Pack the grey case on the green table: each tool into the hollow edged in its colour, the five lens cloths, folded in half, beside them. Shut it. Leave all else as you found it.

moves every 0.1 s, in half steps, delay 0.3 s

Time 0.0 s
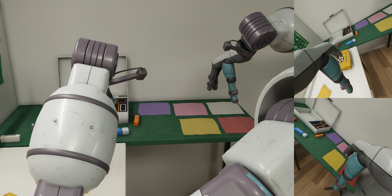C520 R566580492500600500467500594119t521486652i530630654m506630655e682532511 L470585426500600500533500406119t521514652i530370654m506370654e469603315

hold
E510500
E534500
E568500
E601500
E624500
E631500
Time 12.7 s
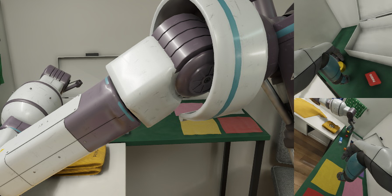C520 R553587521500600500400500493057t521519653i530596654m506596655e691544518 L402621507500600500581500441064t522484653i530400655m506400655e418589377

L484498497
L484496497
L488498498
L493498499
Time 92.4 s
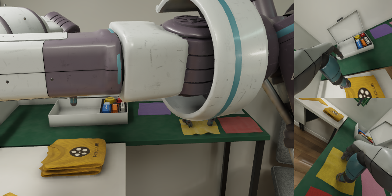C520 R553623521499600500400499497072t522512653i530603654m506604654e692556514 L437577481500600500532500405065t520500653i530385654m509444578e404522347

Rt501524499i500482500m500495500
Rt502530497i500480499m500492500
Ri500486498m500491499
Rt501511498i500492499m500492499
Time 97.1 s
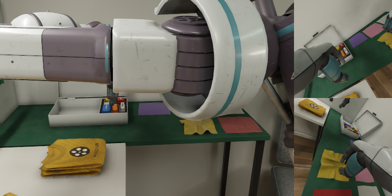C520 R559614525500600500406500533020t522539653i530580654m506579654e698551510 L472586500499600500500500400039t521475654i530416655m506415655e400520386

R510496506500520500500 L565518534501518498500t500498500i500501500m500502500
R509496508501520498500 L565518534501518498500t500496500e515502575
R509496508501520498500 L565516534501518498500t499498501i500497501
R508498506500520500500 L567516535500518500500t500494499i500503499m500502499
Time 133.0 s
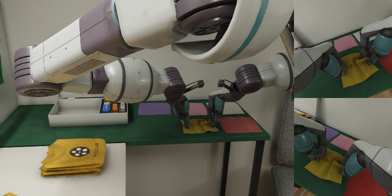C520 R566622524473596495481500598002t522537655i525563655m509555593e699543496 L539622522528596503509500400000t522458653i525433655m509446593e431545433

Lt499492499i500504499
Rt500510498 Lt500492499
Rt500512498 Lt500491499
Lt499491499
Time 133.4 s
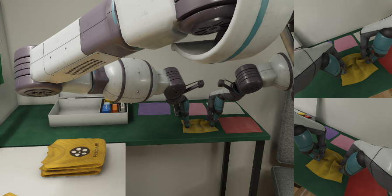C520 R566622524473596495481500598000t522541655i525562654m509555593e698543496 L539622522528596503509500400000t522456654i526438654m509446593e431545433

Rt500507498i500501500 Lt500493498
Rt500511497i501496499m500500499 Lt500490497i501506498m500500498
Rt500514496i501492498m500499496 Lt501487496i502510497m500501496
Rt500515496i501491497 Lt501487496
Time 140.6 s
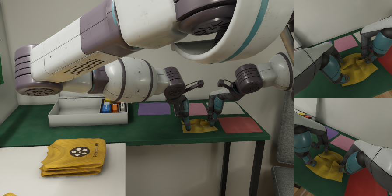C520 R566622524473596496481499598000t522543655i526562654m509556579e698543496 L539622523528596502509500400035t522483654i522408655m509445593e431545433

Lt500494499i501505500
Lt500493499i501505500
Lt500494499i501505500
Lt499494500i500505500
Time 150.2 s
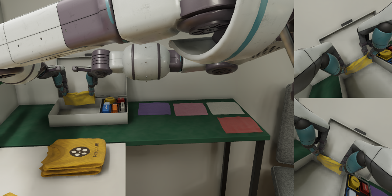C520 R436601561479593530483466593000t521547654i525566655m509554584e568553513 L406600561517593533496534406000t521453654i526435655m509445584e414529412

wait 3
R500504500 L500504500
R500510500 L500508500
R500516500 L500516500
R501520498 L498520499e505506504
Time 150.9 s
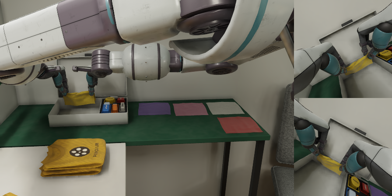C520 R436601561479593530483466593000t521547654i525566655m509554585e568554513 L406600561517593533496534406000t521453654i526435655m509445584e415530412

R500524497 L498524499
R501524496 L498522496
R502524488 L501524490
R502520486 L500520487
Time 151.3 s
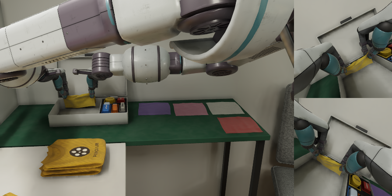C520 R436605561479593530483466593000t521547654i525566655m509554585e568555512 L405604561517593533496534406000t521453654i526435655m509445584e415531413

R500516484 L500516484
R501516483e501506498 L501518480
R501518480 L501516480
R501516480 L501516480
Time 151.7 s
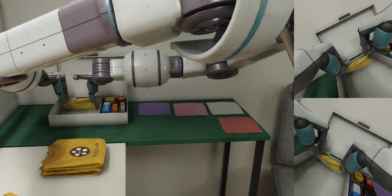C520 R436609559479593530483466593000t521547654i525566655m509554585e568558511 L406608559517593533496534406000t521453654i526435655m509445584e416534411

R501516480 L503514481
R501516480 L503516481
R501518480 L503516481
R501516480 L501518480
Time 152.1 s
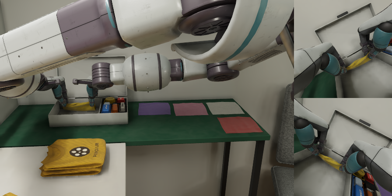C520 R437612555479593530483466593000t521547654i525566655m509554585e569559510 L406612555517593533496534406000t521453654i526435655m509445584e415536408

R503516481 L501516480
R501516480 L501516480
R500516482 L503516481
R501514483 L501516483
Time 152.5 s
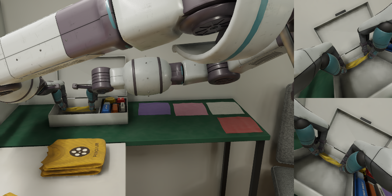C520 R437616551479593530483466593000t521547654i525566655m509554585e569562508 L406615551517593533496534406000t521453654i526435655m509445584e414537404

R502512488 L500510487
R502508491e500498500 L499508492
L501504496
hold
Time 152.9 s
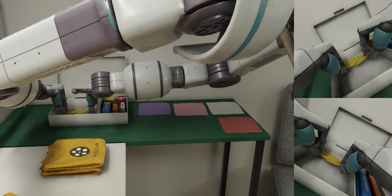C520 R437619547479593530483466593000t521547654i525566655m509554585e569564506 L406618547517593533496534406000t521453654i526435655m509445584e414539401

R500502500
hold
Rt501508498i501491498 Lm500500501
Rt501503498i501497499m500500502 Lt500497498i499502499m500500502
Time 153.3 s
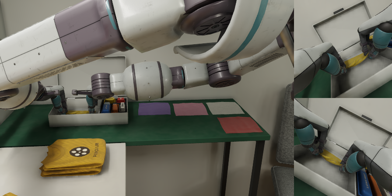C520 R437619547479593530483466593000t521547654i525566655m509554585e569563507 L407618547517593533496534406000t521453654i526435655m509445584e414539400

Rt501494499i499508500m500500506 Lt500506499i497488502m500501506
Rt501488499i498515500m500500507 Lt500511499i497484500m500500507
Rt500487499i497519500m500500506 Lt501512499i498481501m500500506
Rt500492500i499510500 Lt500508500i498487500
Li499495499
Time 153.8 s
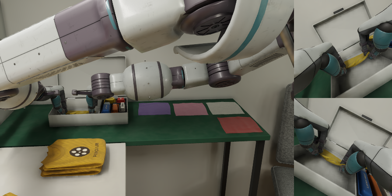C520 R437619547479593530483466593001t521542653i524572655m509554590e569563507 L407618547517593533496534406001t521458653i524428657m509446590e414539400

Li500500499
Rt500499500
hold
hold
hold
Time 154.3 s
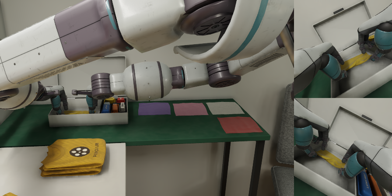C520 R437619547479593530483466593014t521534653i523582655m509554593e569563507 L407618547517593533496534406014t521466654i523418655m509446593e414539400

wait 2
L498500499
R500498497 L498498496e494488498
R501494493 L501494493e492486494
R500488487 L502488488
R500482487 L503482487
R502476486 L502476486498500499500
R503470487497500500500 L500470487496500499500
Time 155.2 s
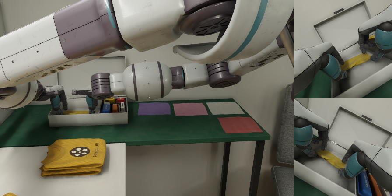C520 R437618545479593530483466593014t521534653i523582655m509554593e569564507 L407617545517593533496534406014t521466653i523418655m509446593e413537399

R502466491494500500500 L502466491494500498500
R504464495492500501500 L501462496494500498500
R504462498492500501500e507484514 L504464495491500498500
R503462497492500501500e506482515 L504464498491500498500
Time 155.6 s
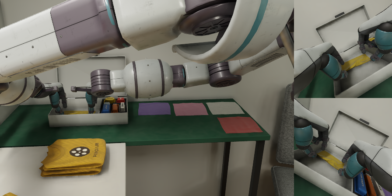C520 R438613543479593529483467593014t521534653i523582655m509554593e570563508 L407612543517593532497533406014t521466654i523418655m509446593e411531397

R503462500493500502500 L503460500493500496500
R504466498493500502500 L503464497493500496500
R504464498493500502500 L503462497494500498500e492462504
R503462497492500501500 L501464498493500499500e493462505
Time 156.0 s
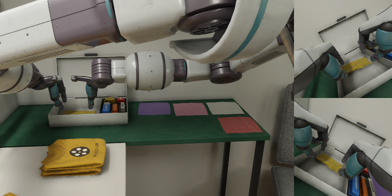C520 R438605542478595524483472595014t521534653i523582655m509554593e572560511 L408605542519594527497528404014t521466653i523418655m509446593e409524397

R501468498 L501470498493500499500e496472505
R501476498494500500500 L501476498494500498500e497482503
R501482498 L500480500497500497500
R501488498497502500500 L501488498
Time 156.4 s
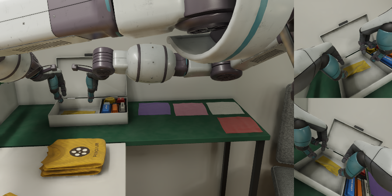C520 R439598541477595519484477596014t521534653i523582655m509554593e572558512 L408597541520595522498523403014t521466653i523418655m509446593e407517397

R500494500 L503494500497500500500
hold
L500498503500500500500
L500502500
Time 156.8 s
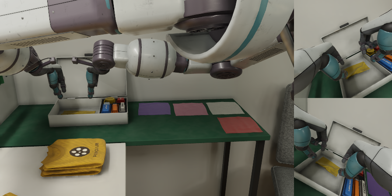C520 R439594541477596517485479597014t521534653i523582655m509554593e572557513 L408594541521596520498521402014t521466654i523418655m509446593e407515397

hold
R503500500t500498500i500501500 L501498498i500499500
R512498502t500495500i499505500 L512498502t500504500i499496500
R524498502497500500500t500492500i499508499 L523498504498500499500t500507500i499493500
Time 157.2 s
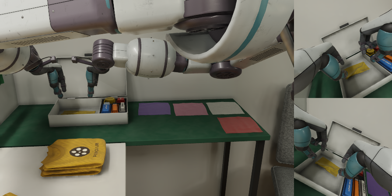C520 R439594541477596517485479597014t521534653i523582655m509554593e572557513 L409594541521596520498521402014t521466654i523418655m509446593e407515398

R540496505t500490500i498510499 L540496505t500510500i499490500
R553494508497500500500t500489500i499511500e550504521 L553494505497500500500t500511500i499489500
R568492510497500500500t500488500i499511500e563502524 L569492508496498499500t500511500i499489500e499466517
R578490510494502500500t500488500i500511500e574504523 L580490510496498499500t501512500i500489500e501460524
